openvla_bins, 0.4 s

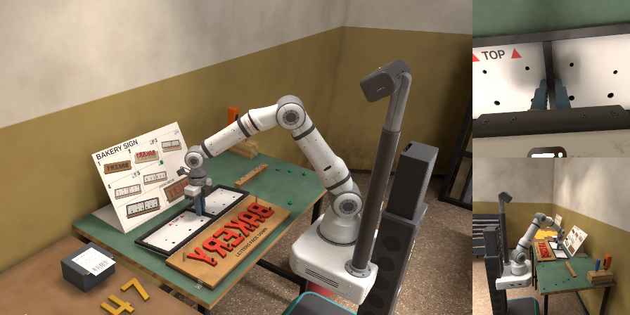R -135 205 1605, 5 92 38, 55 -35 76, 12. Base. Camera 1762, 6 -89 -45

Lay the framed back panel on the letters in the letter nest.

128 125 127 128 128 128 0 128 128 128
